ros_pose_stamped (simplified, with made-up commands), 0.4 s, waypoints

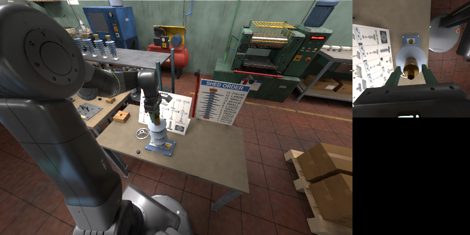R 185 -434 303, 0 0 -100, -22 98 0, 56. Base. Head -62 45. Camera -132 -74 763, 33 -63 -71, -89 -46 0
pose: {position: {x: 0.1851, y: -0.4344, z: 0.3025}, orientation: {x: 0.109, y: -0.994, z: 0.001, w: 0.001}}
gripper: {position: 0.0558}
base: {forward: 0.0000, left: 0.0000, turn_left: 0.000}
head: {pan: -1.089, tilt: 0.784}

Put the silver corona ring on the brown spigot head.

pose: {position: {x: 0.1938, y: -0.4356, z: 0.3635}, orientation: {x: 0.109, y: -0.994, z: 0.000, w: 0.001}}
gripper: {position: 0.0478}
